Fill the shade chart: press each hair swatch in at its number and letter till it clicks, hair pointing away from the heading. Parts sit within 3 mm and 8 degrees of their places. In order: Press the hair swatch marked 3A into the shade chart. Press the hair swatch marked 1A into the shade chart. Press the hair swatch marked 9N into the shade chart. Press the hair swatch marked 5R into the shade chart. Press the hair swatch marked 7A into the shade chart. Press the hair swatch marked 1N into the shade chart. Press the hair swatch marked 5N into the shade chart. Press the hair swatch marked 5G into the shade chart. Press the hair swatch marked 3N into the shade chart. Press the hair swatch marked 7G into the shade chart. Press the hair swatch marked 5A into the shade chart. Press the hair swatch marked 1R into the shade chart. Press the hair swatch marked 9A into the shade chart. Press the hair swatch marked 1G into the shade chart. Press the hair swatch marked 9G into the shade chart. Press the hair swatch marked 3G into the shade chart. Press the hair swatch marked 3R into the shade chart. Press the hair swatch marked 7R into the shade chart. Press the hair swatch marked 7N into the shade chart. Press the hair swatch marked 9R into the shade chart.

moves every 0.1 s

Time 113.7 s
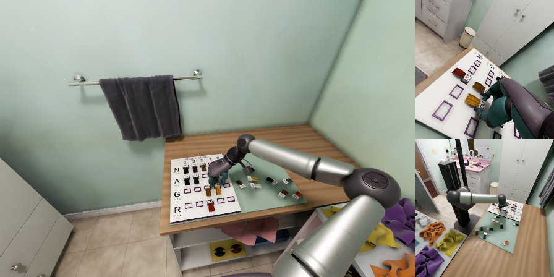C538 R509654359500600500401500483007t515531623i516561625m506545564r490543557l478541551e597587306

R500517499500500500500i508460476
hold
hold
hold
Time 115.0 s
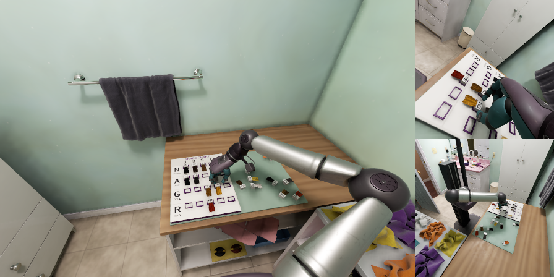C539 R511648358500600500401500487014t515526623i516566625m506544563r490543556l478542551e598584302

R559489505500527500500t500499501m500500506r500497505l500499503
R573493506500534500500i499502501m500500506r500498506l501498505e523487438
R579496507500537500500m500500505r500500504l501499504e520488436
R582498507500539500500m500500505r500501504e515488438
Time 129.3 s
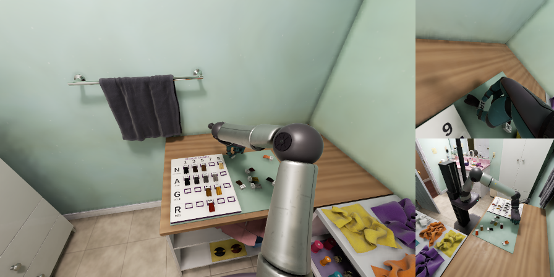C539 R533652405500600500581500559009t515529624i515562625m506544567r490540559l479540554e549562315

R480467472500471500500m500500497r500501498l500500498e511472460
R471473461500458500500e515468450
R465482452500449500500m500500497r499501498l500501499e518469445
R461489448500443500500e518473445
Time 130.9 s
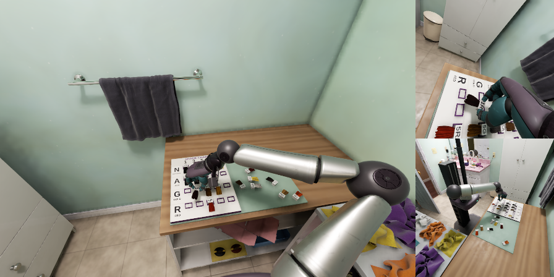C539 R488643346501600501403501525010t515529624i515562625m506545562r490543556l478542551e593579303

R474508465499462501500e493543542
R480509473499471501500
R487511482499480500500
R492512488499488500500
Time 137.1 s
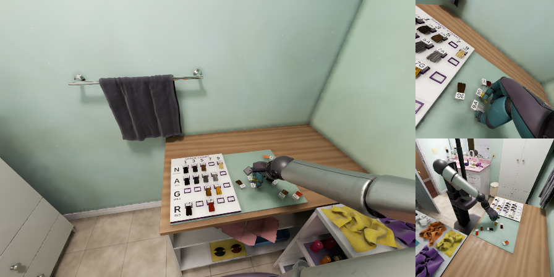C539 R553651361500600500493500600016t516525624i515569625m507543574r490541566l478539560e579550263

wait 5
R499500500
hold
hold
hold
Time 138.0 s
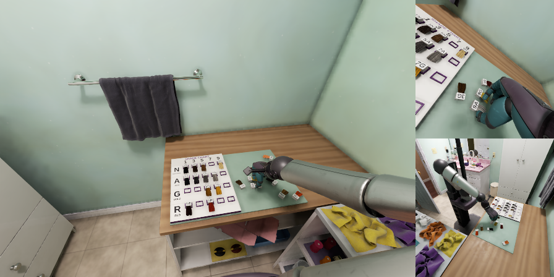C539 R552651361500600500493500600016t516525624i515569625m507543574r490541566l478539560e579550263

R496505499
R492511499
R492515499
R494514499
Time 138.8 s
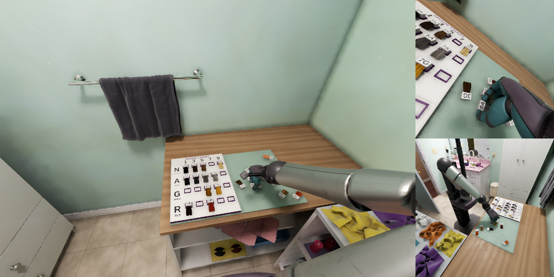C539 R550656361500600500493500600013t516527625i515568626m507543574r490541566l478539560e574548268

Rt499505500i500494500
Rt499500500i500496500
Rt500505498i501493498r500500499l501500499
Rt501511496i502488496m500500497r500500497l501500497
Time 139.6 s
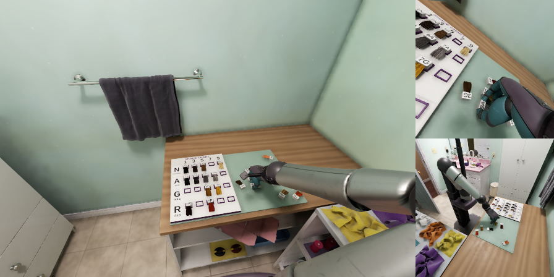C539 R550657361500600500493500600008t515531624i516563625m507543571r490541563l479539557e574548269

R499479500501501500500m500500497r500500497l500500498e506501485
R495469502501507500500m500500497r500500497l500500498e489493484
R488466505500515500500e465483489
R480470509499526500500m500500497r499501497l500501498e442477501
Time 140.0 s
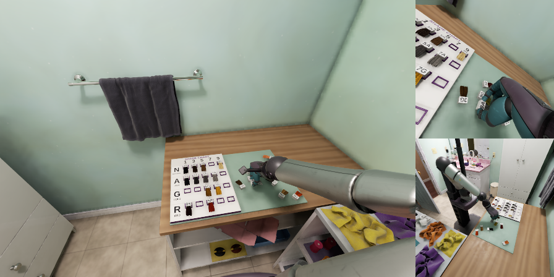C539 R549649361500600500499500600008t515531624i516563625m507543567r491540559l479539553e572546265

R473477513499534500500e436479512
R469482516500539500500e447486522
R467487517501543499500m500501498r500501499l500501499e466496533
R466490518502545499500e484505545
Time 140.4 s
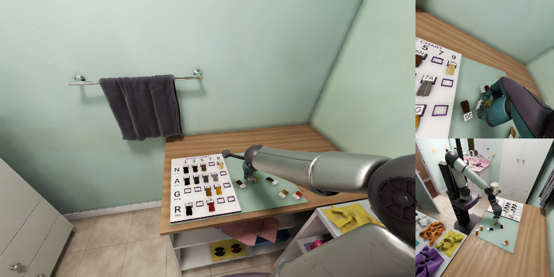C539 R540643366500600498536502593008t515531624i516563625m507544564r490541557l479540552e556541270

R463495520502549499500e494514562
R459499522502554499500r500501499l500501499e493523578
R458503522501555499500e486530584
R460506520500551499500e479533580
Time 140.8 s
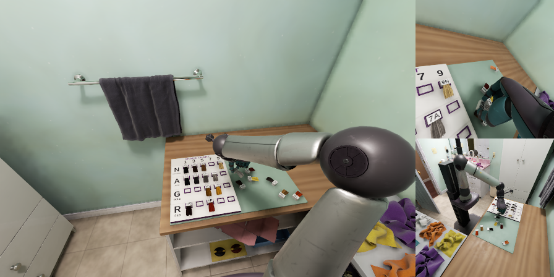C539 R529642372499600500579501562008t515531624i516563625m507544563r490542556l478542551e553546290

R466508515500543499500e476531566
R473509511500534499500e478527551
R482510507500525499500
R488511505500516500500
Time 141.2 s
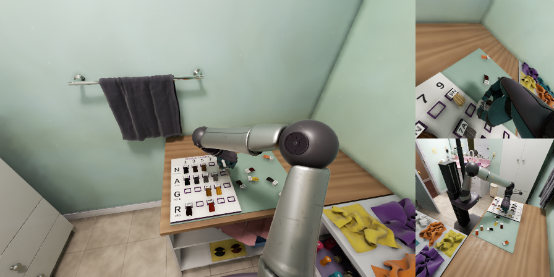C539 R520645376500600500596500528008t515531624i516563625m507544563r490543556l478542551e547555308

R494512502500509500500
R497511501
R499510500
R500507500
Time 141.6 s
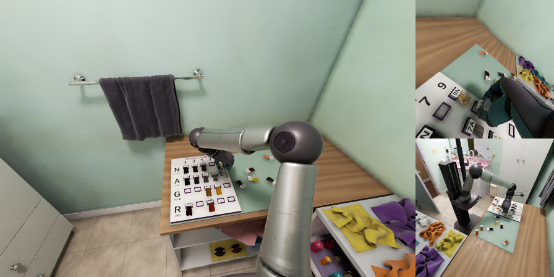C539 R518649378500600500599500517008t515531624i516563625m507544563r490543556l478542551e545558312

R501505499
hold
hold
hold
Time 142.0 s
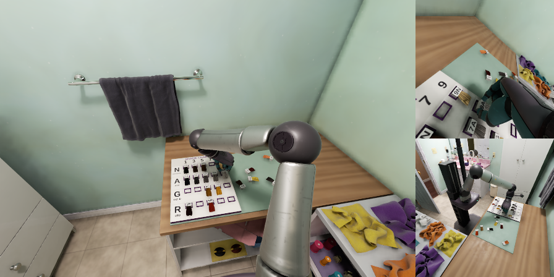C539 R518650378500600500599500517008t515531624i516563625m507544563r490543556l478542551e545558313

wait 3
R501499499
hold
hold
R501502499500501500500
R500504500500502500500
R500507500t503516495i502486496
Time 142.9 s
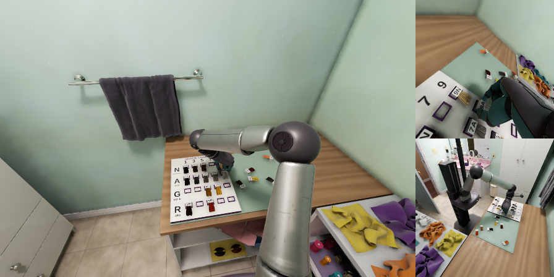C539 R518651378500600500599500516008t515531624i516563625m507544563r490543556l478542551e545559313

R500508500
R501507499
R501505499
hold
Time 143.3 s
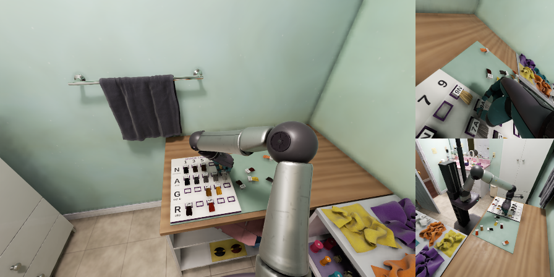C539 R518653378500600500599500515008t516531624i515564626m507544563r490543556l478542551e544559314

hold
hold
R501503499t501519494i503480493l500500501
R501506499t503532486i506468485m500500501r500500501
R501510499t505541478i509459477
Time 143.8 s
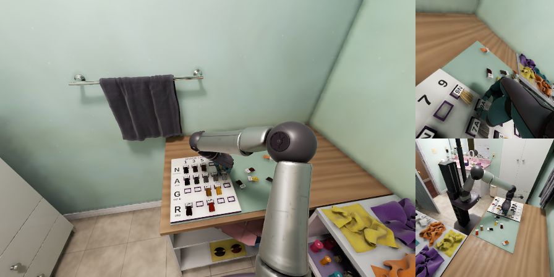C539 R518653378500600500599500515007t516532624i515563625m507544563r490542556l478542551e544560314

R501513499i509459477
R501515499t505541478m500501499r500501499
R501517499i509459476
Ri509458476l501500499e502509508
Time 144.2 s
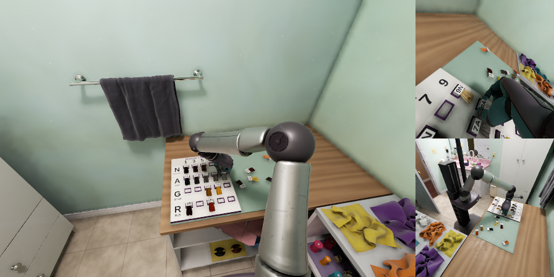C538 R517654378501600501599499515006t516533623i515564625m507545563r490543556l478542551e544560316

R502516499
hold
hold
hold
R503508499t502521492i504476492
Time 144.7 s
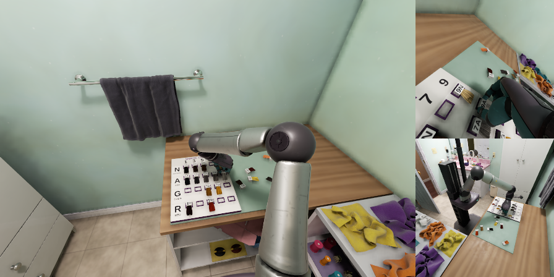C538 R517654379501600502599499516006t516534623i515565625m507545563r490543556l478542551e544561316

R503501499t499500500i500499500
R502498499t500498500i500502500
R502495499t500497500i500505500
R501487499
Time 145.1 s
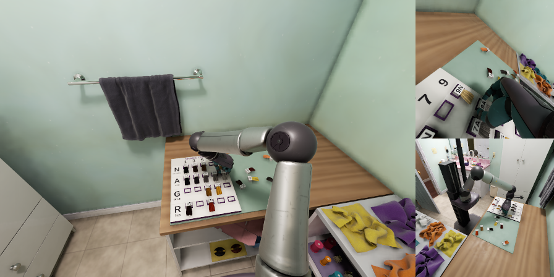C539 R518654378500600500599500515011t516530623i515567625m507545563r490543556l478542551e544560315

R503479499i500502500
R512477496500498500500i500498500
R524480493500495500500t500497500i500498500m500499504r500499502l500499501e515484478
R545485488500490500500t499496501i500499501m500499506r500498506l500498505e525478465
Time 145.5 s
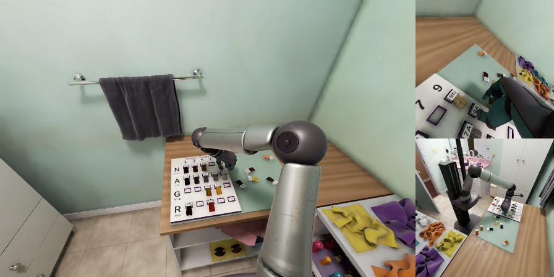C539 R520648377500600500599500517012t516529623i515567625m507545563r490543556l478542551e546557310

R564488484500485500500i500501501r500498504l500498504e530474452
R579492480500482500500m499501504r500497504l500500505e530471441
R586496477500480500500m499501504r500498504l501499504e525473435
R589499476500480500500m499500502l501499504e518476435
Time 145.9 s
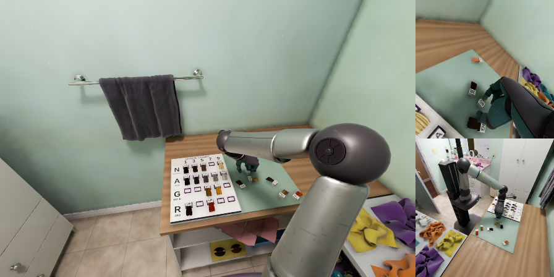C539 R541645372500600500594500533017t515525624i515569626m506545570r490540562l478540557e555549294

R588501476500480500500m500500502e512480440
R580502478500481499500m500500502r500500502e507485450
R569503480500484499500r500501501l500500501e505490461
R555505484500487499500r500501501
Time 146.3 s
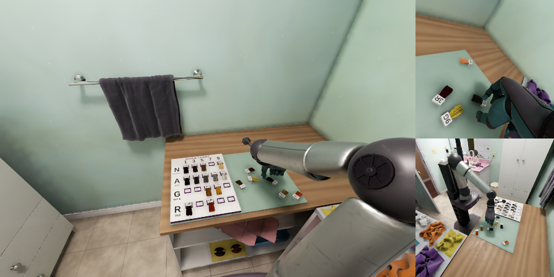C539 R569646365500600500584500554017t515525624i515569626m506545572r490540565l479539559e558543278

R542505488501490500500m500499501
R529506492
R518506495501496500500m500499501
R509508497m500500501
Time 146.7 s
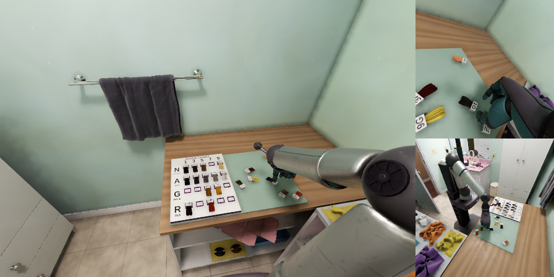C539 R578648363500600500580500560016t515525624i515569626m506544573r490540565l479539560e559543274

R504509498
R501508499
R501506499
hold
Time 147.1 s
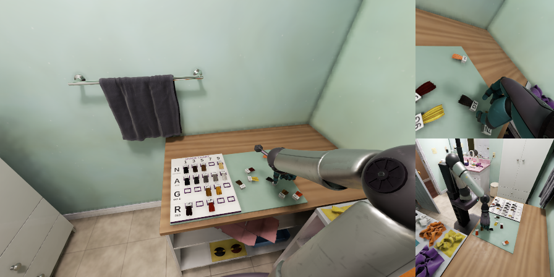C539 R579650363500600501580500560016t515525624i515569626m506544574r490540565l479539560e560543275

hold
hold
hold
R497506503
R495512505
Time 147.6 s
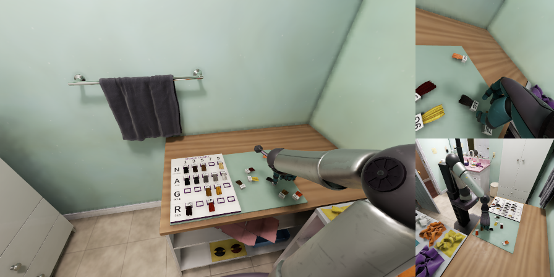C539 R578651363500600501580500560016t515525624i515569626m506544574r490540565l479539560e561544275

R495516506
R497515504
R498511502
Rt500505500i500494500
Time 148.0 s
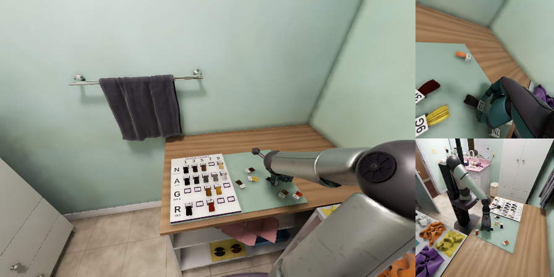C539 R577656365500600500580500560016t515525624i515569626m506544574r490540565l479539560e563545279

R499503499
R500502499i500493500
Ri500497499
R500501499t500505499i501492498l500500499
R500500499499500500500t501511497i502487496m500500497r500500498l500500498
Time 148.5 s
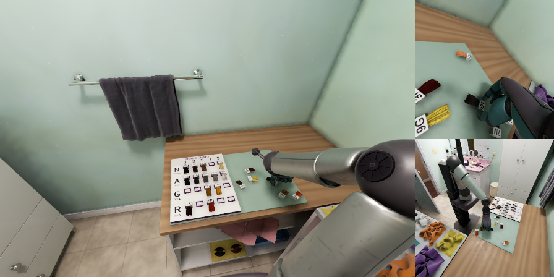C539 R577657365500600501580500560010t515529625i515564626m506544574r490540565l479539560e564546280

Rt501516495i503483494r500500497l501500497
Rm500500497
Rt501516495m500500497r500500497l501501497
R500498499m500500497r500500497
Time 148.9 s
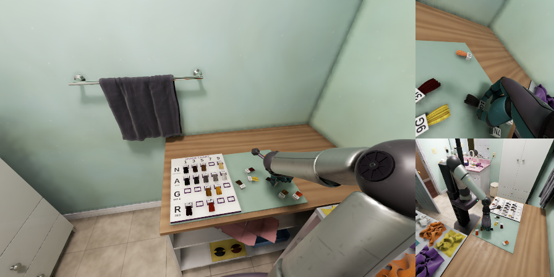C539 R577657365500600500580500560009t515529624i516562625m506544570r491540562l479539556e564546280

R500489499i502484495m500500497l500500498
R498479499501499500500m500500497r499500497l500500498
R489469498501492500500e485489476
R477465497500482500500m500500497r500501497l500501498e479487468
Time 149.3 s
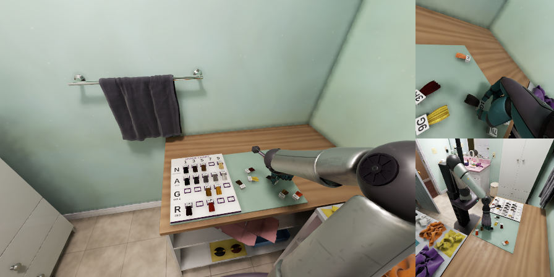C539 R576652365500600500579500561009t515530624i515562626m506544567r490540559l479540554e561544277

R456468494500467500500e474486461
R438473492500453500500m500500497l500501498e473487459
R423482490500442500500e486492463
R417490490500436500500m500501498r499501499l500501499e516502472
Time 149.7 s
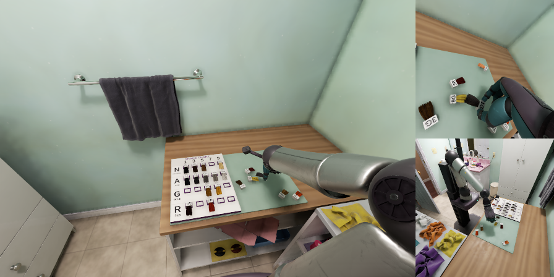C539 R560643363500600499547501588009t515530624i515562626m507544564r491541557l478541552e554540265

R414495490501434500500e554516485
R413497490501433501500e585532502
R412496490501432501500r500502499e600548523
R412497490501432502500e599563546
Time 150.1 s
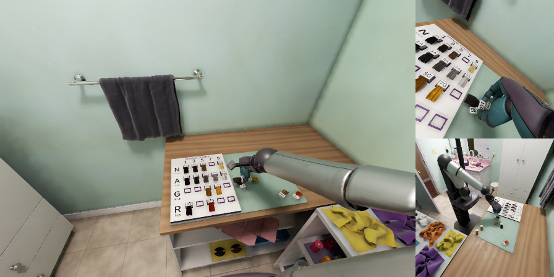C538 R537643360501600499488501599009t515530624i515562626m507545563r490542556l478541551e573546264

R411498490501432502500e585574569
R411499490500432502500e563580588
R410501489500432501500e536582602
R412503489500433501500e508579607
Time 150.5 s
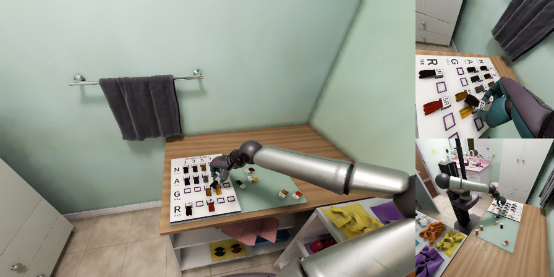C539 R506642357501600500420501560009t515530624i515562626m507545563r490543556l478542551e594568287

R420506489500439501500e486570600
R431508490500447501500e471558586
R445509491500458501500e467545567
R458510493500468500500
